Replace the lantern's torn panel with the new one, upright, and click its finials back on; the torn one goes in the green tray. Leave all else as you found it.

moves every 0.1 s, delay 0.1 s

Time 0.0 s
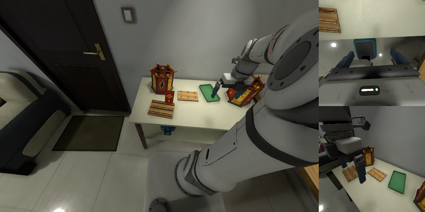C552 R586601346500600500600500495110e544512269

hold
B504500504
B513500514
B524501529
R499501503 B534501545
B542502557
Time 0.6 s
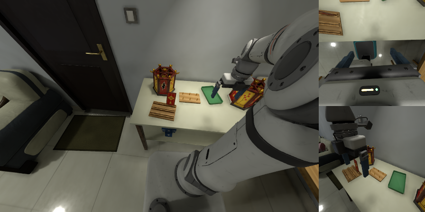C552 R586601346500600500600500495110e544512267

B545502564
B542502564
B534502558
B524503546
B511504527
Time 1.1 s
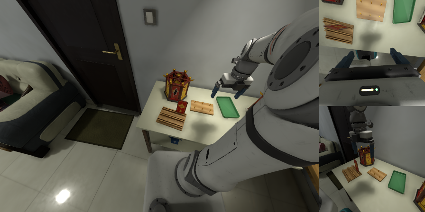C552 R586601346500600500600500495110e544512267

hold
R501499497
hold
hold
hold
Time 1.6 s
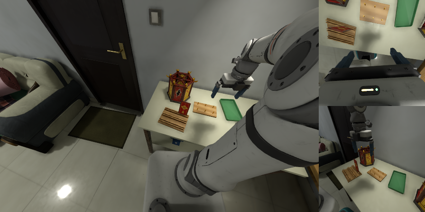C552 R586601346500600500600500495110e544512269

hold
hold
hold
R498493502500500500460 B500500500
R495488505500500500460
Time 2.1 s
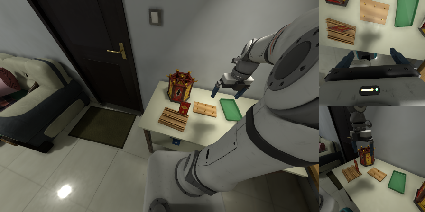C552 R586601346500600500600500495110e544512269

R490489512500497500460
R485495520500494500460
R477499531500490500460
R471499539500489500460
R467500543500488500460
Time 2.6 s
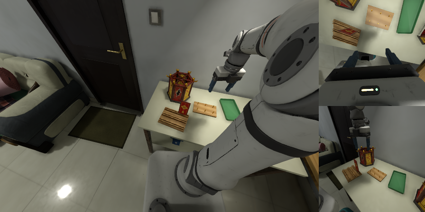C552 R578598356500600500600500506077e544512272

R466501544500488500460
R466501544501487501500
R466502544501487501500
R466504544501488500500
R466505544500488500500
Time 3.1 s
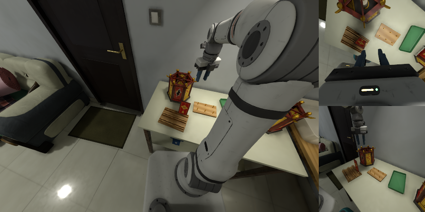C552 R561598379500600499596500528033e546514288

R466506543500488501500
R467508543501488501500
R467510543501487500500
R467511543501487500500
R467512543500488500500
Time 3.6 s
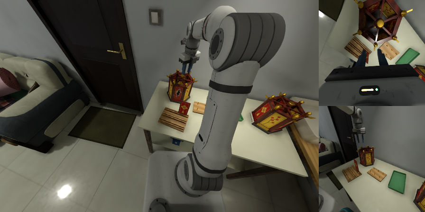C552 R543602401500600499588500548032e542522308

R467513543500488500500
R468513542501488501500
R470512538501489501500
R478511529501492500500
R485511519501494500500
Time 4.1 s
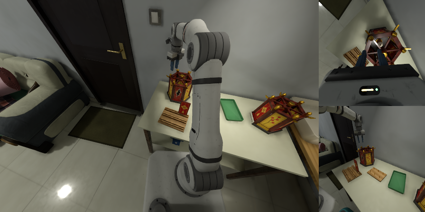C552 R526609422500600499576500565032e536535329

R493513509
R497515504
R499511501
R500505500
hold
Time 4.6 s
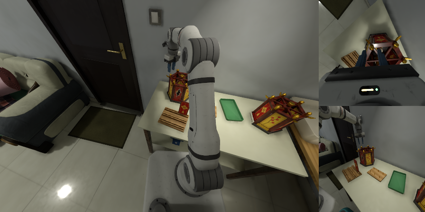C552 R524615426500600500573500568032e534540334

hold
R500507500
R500516500
R499522500
R499522500
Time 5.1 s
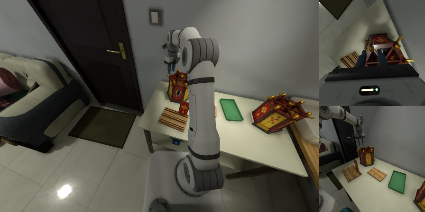C552 R524620426500600500573500568032e534541335

R500519499
R500515499
R500508500
hold
hold
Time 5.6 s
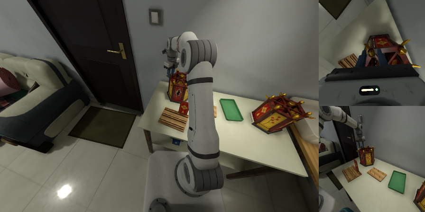C552 R523627426500600500573500568032e533542336

R500499500500500500467
R500500500
hold
hold
hold
hold
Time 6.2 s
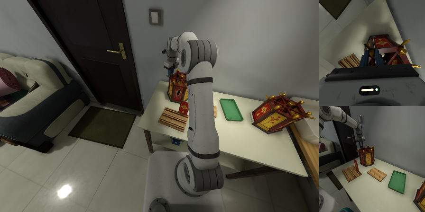C552 R523627426500600500573500568018e533543337

R500496499
R500490499
R500483499
R500481499
R502482500
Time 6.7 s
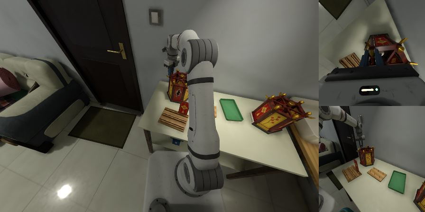C552 R523623426500600500573500568017e533542336

R505478498
R513478492
R522484486
R533493480499501500500
R542497475
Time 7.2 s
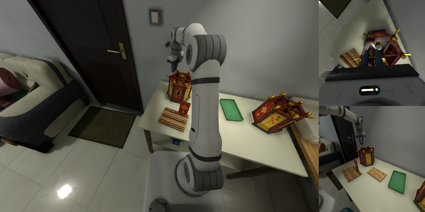C552 R530614422500600500573500568017e536537331

R547500472500501500500
R549501471
R548504472500501499500
R547510473499502499500
R544518474
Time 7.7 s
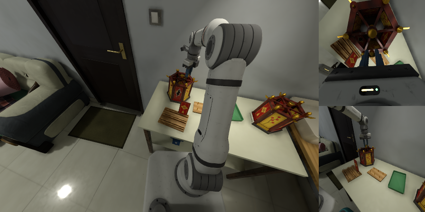C552 R554615408500600500575500566017e545528320

R541527476500501500500
R536535478500501500500
R531541481
R527545484500501499500
R525548486500502499500
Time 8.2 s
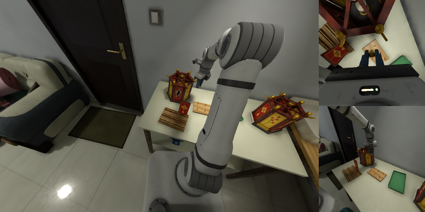C552 R574632396499600500576501565017e554527317

R521550488
R515551492
R509546495
R503535498
R501521499
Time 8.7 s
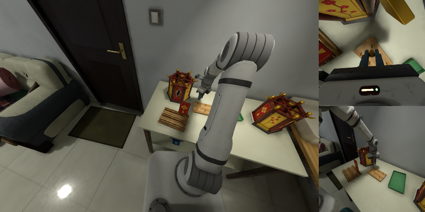C552 R582657392500600500577500564017e560534325

R500509500
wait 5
R500499500
hold
hold
hold
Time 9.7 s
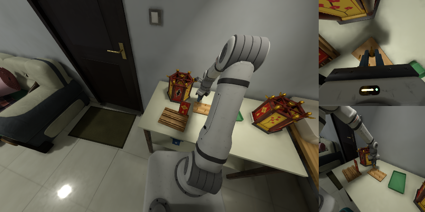C552 R582661392500600500577500564017e561537328

R499505499
R499510498
R500512498
R500511499
R500510500
R500508500
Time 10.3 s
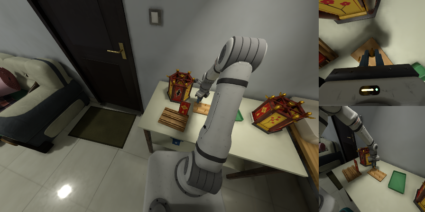C552 R582665391500600500577500564018e562538330

R500505500
hold
hold
R500501500500500500514
hold
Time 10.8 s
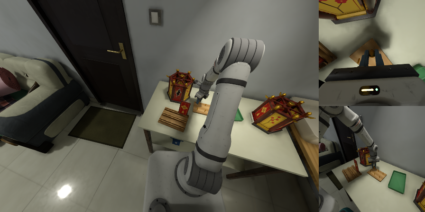C552 R582667391500600500577500564017e562540331

hold
hold
hold
hold
R500493500
R500481499
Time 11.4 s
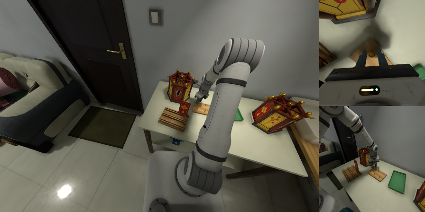C552 R582667391500600500577500564031e562540331

R499466500
R498454502
R495448507500499500500
R491446512500498500500
R487447517500497501500
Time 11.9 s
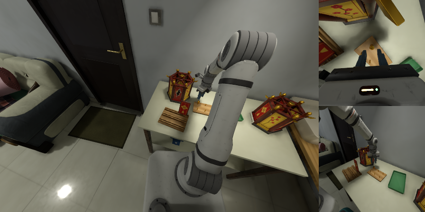C552 R581649393500600500577500564031e559532323

R485449520500496501500
R485450521500496500500
R484450521500497500500
R485456520500497500500
R486468520500497500500
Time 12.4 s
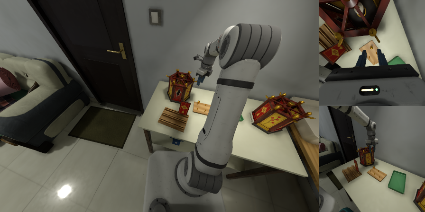C552 R574622403500600500573500569031e554528318

R486483520
R485496520499498500500
R488506516
R494514510
R498514503
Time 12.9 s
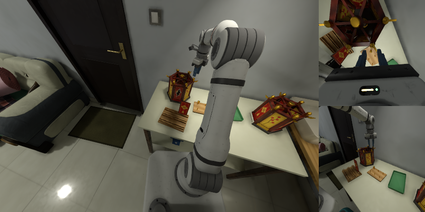C552 R566615413500600499570500572031e551532324

hold
hold
hold
hold
hold
R500510500
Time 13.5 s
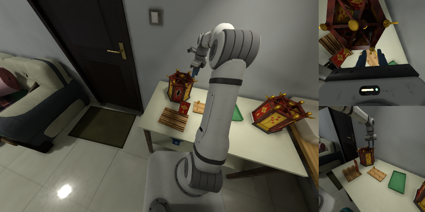C552 R566618413500600500570500571031e551533325

R500520500
R500524500
R500519500
R500510500
R501503500
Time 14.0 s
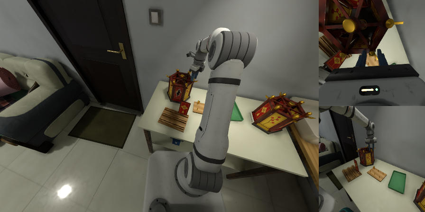C552 R566627413500600499570500571031e551534328

hold
R500500500501500500468
hold
hold
hold
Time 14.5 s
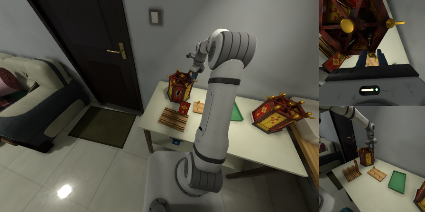C552 R566628414500600500570500571027e552534328

hold
hold
R500498500
R500493500
R500487500
R500481499
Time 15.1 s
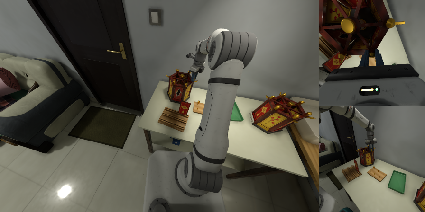C552 R566627413500600500570500571018e551534327

R501483499
R503485496
R505487491499502500500
R511491481500506500500
R517498472500509500500
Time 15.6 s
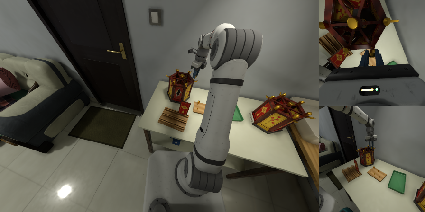C552 R567619412500600500571500571018e551532324

R522507465500511500500
R524517463500513500500
R524527463500514500500
R523533463499515500500
R523536464499515500500
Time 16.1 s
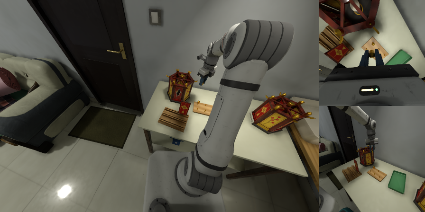C552 R578624395500600501584500555018e555525313

R523537465500514500500
R521536466500515500500
R519536470500515500500
R515541477500511500500
R511544483
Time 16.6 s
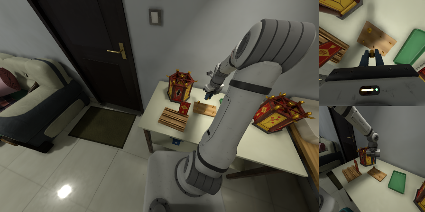C552 R589643377500600500595500530018e561525311

R506539491
R502528497
R500515499
hold
R500500500
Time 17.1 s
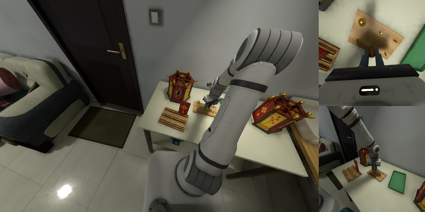C552 R592660372500600500596500526018e566530317

hold
hold
R500499500
R500502500
R500507500
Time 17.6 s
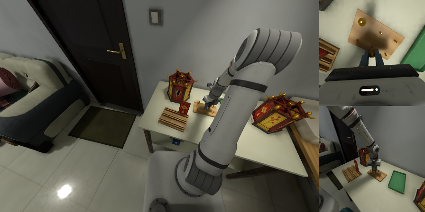C552 R592661373500600500596500526018e566530318

R501511500
R501511500
R500510500
R500509500
R500506500
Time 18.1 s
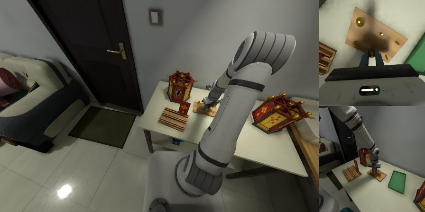C552 R592666373500600500596500526018e568533320

R500503500
hold
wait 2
R500500500500500500514
hold
hold
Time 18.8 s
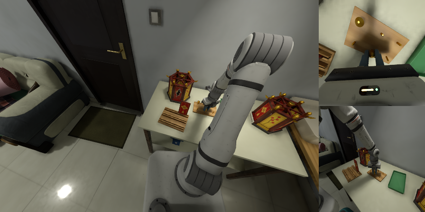C552 R592667373500600500596500526018e568534322

hold
hold
hold
R500493500
R500482500
R498467500
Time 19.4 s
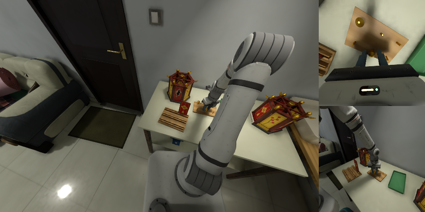C552 R592665373500600500596500526032e568533321

R495455502
R488450507500502500500
R480451513500506500500
R473454517499508500500
R468457519500508500500
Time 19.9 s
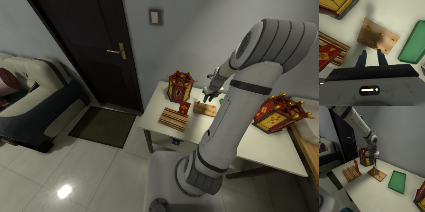C552 R586642377500600500598500521032e560525310

R466458520500508500500
R466459520500508500500
R467460521500509501500
R466462521500509501500
R464468522500509501500
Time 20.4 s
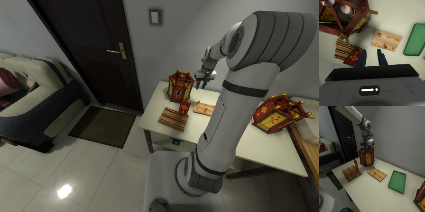C552 R569621387500600500600500506032e551521305

R461479523500507500500
R464491522500506500500
R470500518500505500500
R481508512500504501500
R490514506
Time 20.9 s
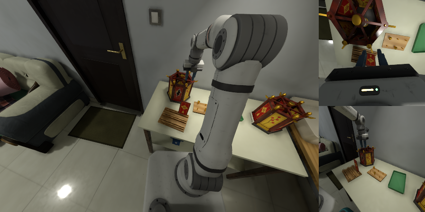C552 R551614398501600500600499494032e545522310

R497514502
hold
hold
hold
R501510500
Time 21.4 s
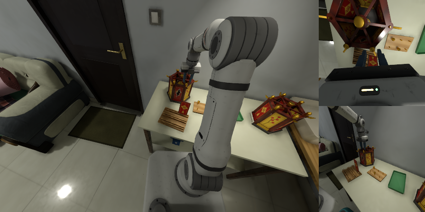C552 R550618399500600500600500493032e544524312

R501520500
R501523500
R501518500
R500510500
R500504500
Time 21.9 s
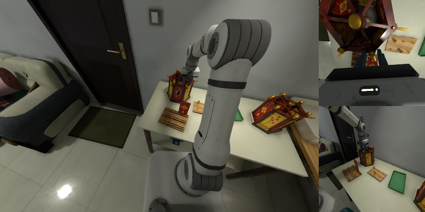C552 R550627399500600500600500493032e545525315

hold
R500499499500500500468
hold
hold
R500500500
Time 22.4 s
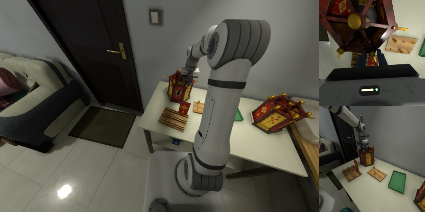C552 R550627398500600500600500493026e545525316

hold
hold
R500499500
R500494500
R500488500
R500481500
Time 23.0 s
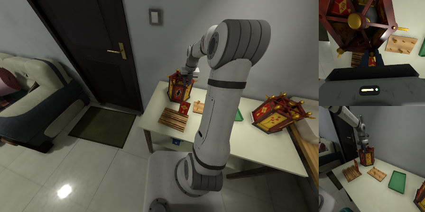C552 R550626398500600500600500493018e545525315

R501482499
R505484497
R510486493500501500500
R518493486500503500500
R524504481500505500500
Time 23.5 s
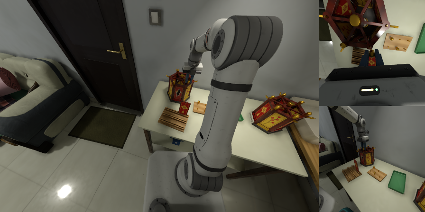C552 R553618397500600500600500492017e545523311

R526517480500506500500
R525528480500506500500
R525538481500507499500
R526543481500508499500
R526545480500508500500
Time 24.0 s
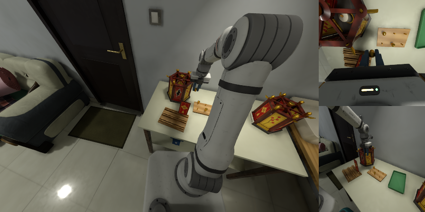C552 R566631386500600500598500481017e550522308

R526545480500507500500
R522547483500506500500
R517547487500505500500
R510539492
R504528496500501499500
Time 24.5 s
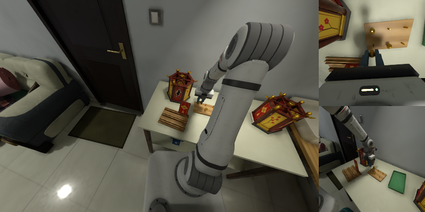C552 R577655378499600500595501470017e557527316

R501515500500501499500
hold
R500500500
hold
hold
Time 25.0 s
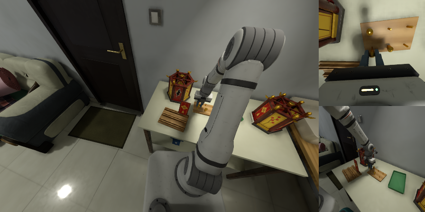C552 R578660377500600500595500469017e559530320

hold
R500505500
R501510499
R501512499
R501510500
R500509500
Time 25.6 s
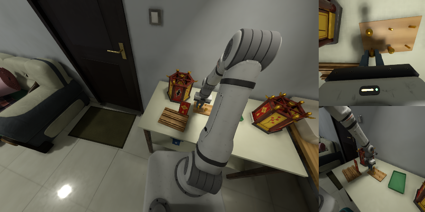C552 R578665377500600500595500469018e560532323

R500509500
hold
hold
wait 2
R500501500500500500514
hold
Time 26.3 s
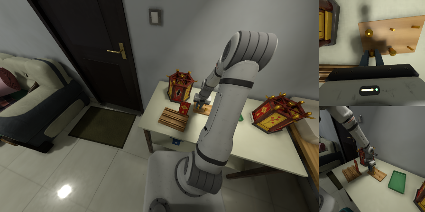C552 R578667377500600500595500469017e560533324

hold
hold
R500497500
R500488500
R500476500
